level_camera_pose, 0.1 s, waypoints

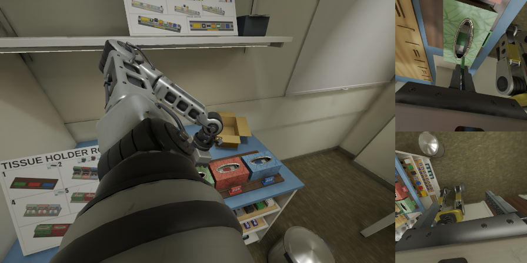R 352 46 -203, 0 100 0, 31 0 -95, 110. L -37 419 340, -40 91 -11, 29 1 -96, 5. Base. Head 72 35. Camera 564, 0 58 81, 100 0 0
R588511199500600500531500405110 L491605335460591489529501404005 B500500500 E500500

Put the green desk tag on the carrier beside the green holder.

L500611323460591489530501405000 E499500
